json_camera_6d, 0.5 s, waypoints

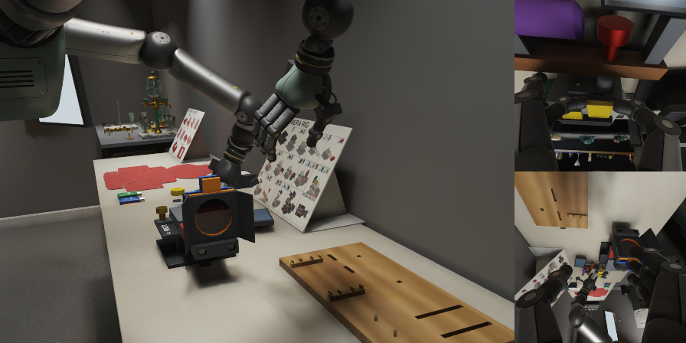R 58 -51 830, -20 78 59, -86 14 -48, 80, tips 0 -50 145, 23 48 147, 0 48 147, -23 48 146. L -130 102 1313, -42 90 12, 15 20 -97, 29, tips 0 24 129, 23 -79 145, 0 -23 130, -23 -82 144. Base. Camera 406, -5 -98 -21
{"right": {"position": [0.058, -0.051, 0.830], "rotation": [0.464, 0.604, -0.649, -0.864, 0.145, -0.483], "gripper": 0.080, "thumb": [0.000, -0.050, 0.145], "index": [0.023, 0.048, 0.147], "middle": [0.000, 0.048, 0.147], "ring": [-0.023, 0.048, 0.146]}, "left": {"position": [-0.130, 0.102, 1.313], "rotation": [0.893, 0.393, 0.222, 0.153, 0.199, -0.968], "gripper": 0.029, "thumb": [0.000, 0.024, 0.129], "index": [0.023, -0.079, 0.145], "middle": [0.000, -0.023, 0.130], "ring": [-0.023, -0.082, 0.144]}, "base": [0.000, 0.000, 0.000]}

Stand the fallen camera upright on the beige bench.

{"right": {"position": [0.058, -0.051, 0.830], "rotation": [0.464, 0.603, -0.649, -0.864, 0.145, -0.483], "gripper": 0.080, "thumb": [0.000, -0.050, 0.145], "index": [0.023, 0.048, 0.147], "middle": [0.000, 0.048, 0.147], "ring": [-0.023, 0.047, 0.147]}, "left": {"position": [-0.134, 0.099, 1.313], "rotation": [0.917, 0.335, 0.216, 0.160, 0.187, -0.969], "gripper": 0.014, "thumb": [0.000, 0.019, 0.127], "index": [0.023, -0.078, 0.145], "middle": [0.000, -0.014, 0.127], "ring": [-0.023, -0.078, 0.145]}, "base": [0.000, 0.000, 0.000]}
